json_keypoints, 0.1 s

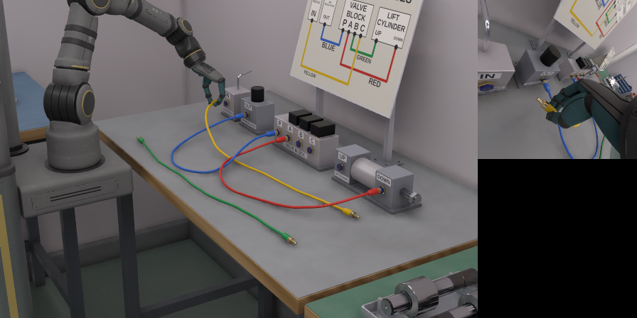R 491 60 949, 0 0 -100, 47 -88 0, 7, tips 13 28 104, 20 48 106, 6 48 105. Base. Camera -461 -1754 1617, 46 80 -38, 87 -50 -1
{"arm": {"points": [490.4, 59.7, 1068.5, 484.3, 71.6, 948.5, 497.1, 47.5, 948.6], "thumb": [12.6, 27.8, 103.9], "index": [19.6, 47.8, 105.6], "middle": [6.0, 47.6, 105.2]}, "base": [0.0, 0.0, 0.000]}

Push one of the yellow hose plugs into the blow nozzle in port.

{"arm": {"points": [493.4, 86.4, 1065.2, 491.7, 95.9, 945.2, 495.7, 76.3, 945.3], "thumb": [15.6, 50.5, 94.5], "index": [17.9, 36.8, 100.5], "middle": [4.6, 36.4, 99.6]}, "base": [0.0, 0.1, 0.000]}
